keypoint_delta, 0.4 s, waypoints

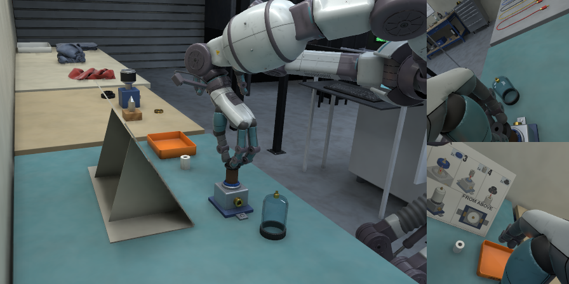R 37 262 1209, 0 100 0, -99 0 -15, 119, tips 21 -14 152, 30 130 154, 6 130 155. L 59 358 877, 0 100 -1, -75 0 66, 16, tips 21 -38 153, 33 -72 154, 8 -77 154. Camera 1293, 1 34 94, 100 -4 0

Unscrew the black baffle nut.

R500500500i500500500m500500500 L502501500497500504503501498t500502499i500498500m500497500
